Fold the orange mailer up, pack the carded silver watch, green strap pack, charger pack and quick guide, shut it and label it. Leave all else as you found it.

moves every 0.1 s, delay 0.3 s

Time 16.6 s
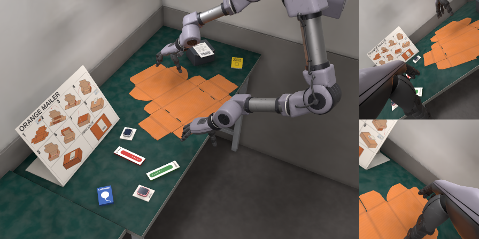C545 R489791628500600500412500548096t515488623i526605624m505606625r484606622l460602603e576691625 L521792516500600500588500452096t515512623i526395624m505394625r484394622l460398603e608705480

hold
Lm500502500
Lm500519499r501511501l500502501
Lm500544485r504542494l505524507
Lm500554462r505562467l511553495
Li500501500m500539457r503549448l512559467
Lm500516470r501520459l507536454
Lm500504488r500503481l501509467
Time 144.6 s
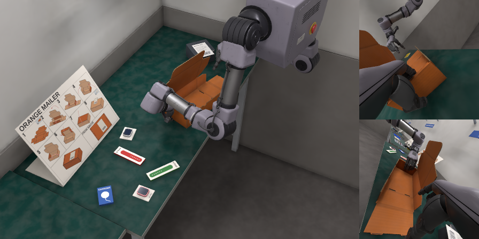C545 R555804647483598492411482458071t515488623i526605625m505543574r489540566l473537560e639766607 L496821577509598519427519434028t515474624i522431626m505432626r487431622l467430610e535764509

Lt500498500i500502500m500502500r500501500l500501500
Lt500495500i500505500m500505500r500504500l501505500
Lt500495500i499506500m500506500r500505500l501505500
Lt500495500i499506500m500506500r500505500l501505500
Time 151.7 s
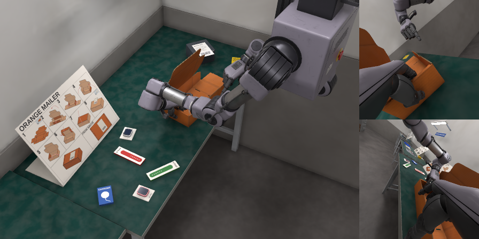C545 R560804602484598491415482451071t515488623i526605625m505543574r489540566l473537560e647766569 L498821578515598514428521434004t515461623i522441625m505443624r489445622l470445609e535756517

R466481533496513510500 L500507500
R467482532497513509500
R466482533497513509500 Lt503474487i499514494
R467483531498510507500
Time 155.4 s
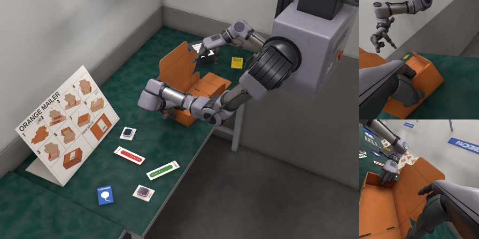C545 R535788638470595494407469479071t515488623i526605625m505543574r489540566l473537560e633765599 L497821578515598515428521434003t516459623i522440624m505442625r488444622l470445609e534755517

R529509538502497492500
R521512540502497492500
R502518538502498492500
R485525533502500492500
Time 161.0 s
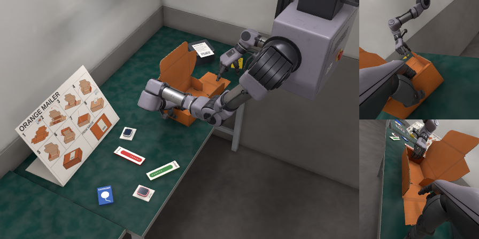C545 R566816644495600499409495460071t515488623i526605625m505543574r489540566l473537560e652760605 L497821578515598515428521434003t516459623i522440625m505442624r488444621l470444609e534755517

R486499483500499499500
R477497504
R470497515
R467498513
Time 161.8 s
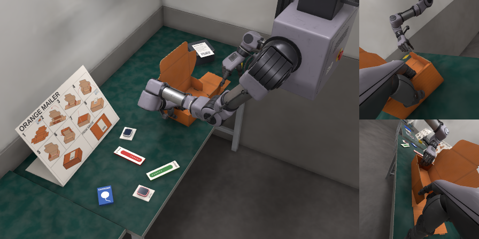C545 R560816636497600498411496454071t515488623i526604625m505543574r489540566l473537560e639765597 L497821578515598515428521434003t516459623i522440625m505442624r488444621l470444609e534755517

R481510470i500502499
R489511466i500503499
R501511464 Lt500478490i499517493
R508508466
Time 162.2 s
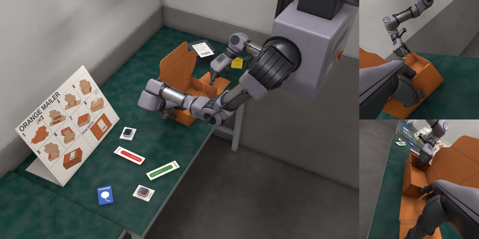C545 R546818629496600498411496454070t515488623i526603625m505543574r489540566l473537560e626767588 L497821578515598514428521434003t516459623i522440625m505442624r488444621l470444609e534755517

R508505478
R504502492
hold
hold
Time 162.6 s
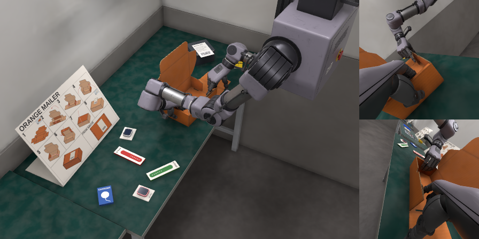C545 R546822615496600498411496454072t515488623i526606624m505543574r489540566l473537560e626768575 L497821578515598515428521434003t515460623i522440625m505442624r488444622l470444609e534755517

Ri500499500
hold
hold
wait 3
Ri500499500
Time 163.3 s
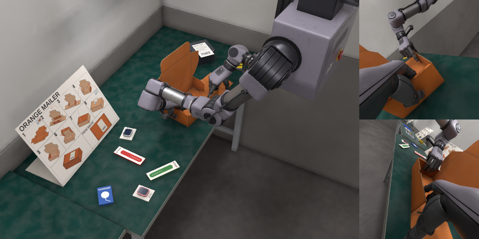C545 R547822615497600498411496454070t515488623i526603625m505543574r489540566l473537560e626768575 L497821578515598515428521434003t515460623i522440625m505442624r488444622l470444609e534755517

Ri500498500
Ri500497501
R500500500i500497501
R497499507500501500500i500496501
R495499514i500495501
R495498520500501500500i500496501
R497498520i500496501
R500499520i500501500
R503500519i501507499
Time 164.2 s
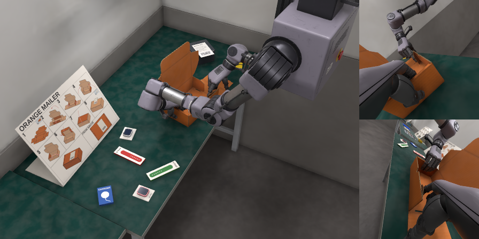C545 R545821619497600498411496455068t515488623i525598626m505543574r489540566l473537560e625768580 L497821578515598515428521434003t515460623i522440625m505442624r488444622l470444609e534755517

R506501519i501508498
R509501519
R512501517
R514500516500501500500t500501501i500501500
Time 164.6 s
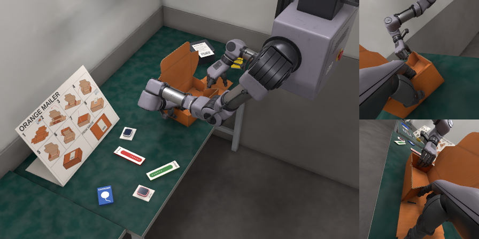C545 R545821627497600498411496455070t515488623i526602626m505543574r489540566l473537560e626767588 L497821578515598515428521434003t515460623i522440625m505442624r488444622l470444609e534755517

R514498519500503501500t500505501i500498499
R512497522499505503500t500508501i500494499
R508498515t500511501i499491499
R503500505t500511501i499491498
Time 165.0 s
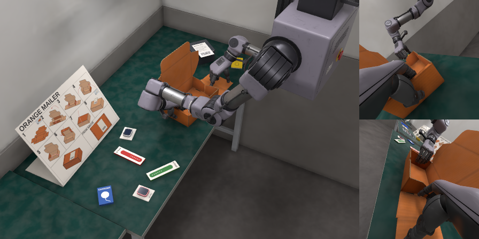C545 R550821635496600498410496456069t515488623i525601626m505543574r489540566l473537560e631766595 L497821578515598515428521434003t515460623i522440625m505442624r488444622l470444609e534755517

R500500500i499490493 Lt502477490i499516494
Ri500490489
Rt500502496i500491487
R501500501t500505492i500496493
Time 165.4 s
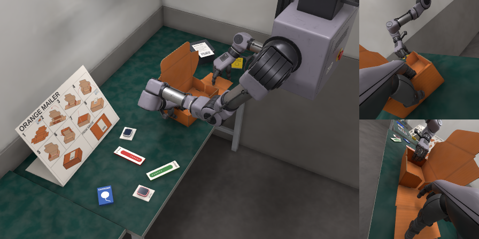C545 R552820640494600497409493460049t515502627i524588624m505543574r489540566l473537560e634765598 L497821578515598515428521434003t515460623i522440625m505442624r488444622l470444609e534755517

R500502510500503502500t500508488i500498496
R500504521500505503500t500509487
R498506527500505503500t500507499i500495498m500500499r500500499l500500499
R495507527501504502500t500498502i500499500m500500499r500501500
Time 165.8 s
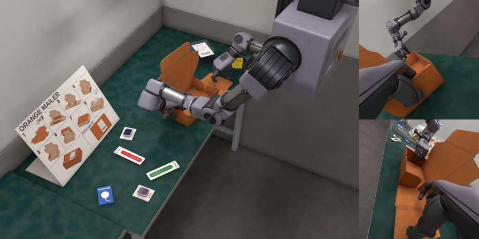C545 R552821641493600498408492461036t516510618i524578611m505543574r489540566l473537560e634764599 L497821578515598515428521434003t515460623i522440625m505442624r488444622l470444609e534755517

R493508526501504502500t500501496i500501500m500501500r500501500
R494507523501504502500t500504497i500498500m500500499r500500499
R496505516501503501500t500499499i500501500m500500501r500499500l500500501
R498503508t500500498
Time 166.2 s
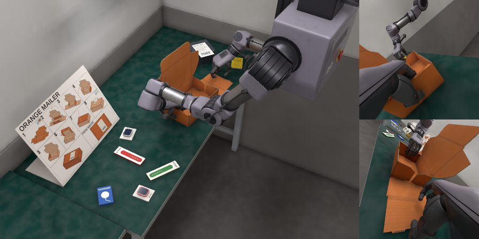C545 R551823651490599499406490466031t516513615i524575609m505543574r489540566l473537559e631762607 L497821578515598515428521434003t515460623i522440625m505442624r488444622l470444609e534755517

Rm500500501
hold
hold
hold
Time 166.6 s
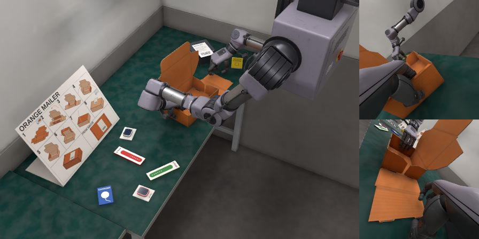C545 R549825657488599499405489470030t516515610i524576609m505544574r489540566l473537560e629761609 L497821578515598515428521434003t515460623i522440625m505442624r488444622l470444609e534755517

hold
R502500499
hold
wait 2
R503507497500501500500
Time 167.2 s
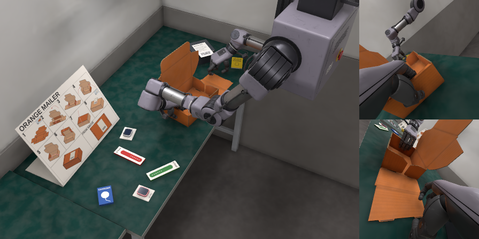C545 R549825657488599500405489470029t516516609i524577609m505544575r489540566l473537560e629761609 L497821578515598515428521434003t515460623i522440625m505442624r488444622l470444609e534755517

R505514494500502500500
R504515493500502500500
R501510496
R500505499
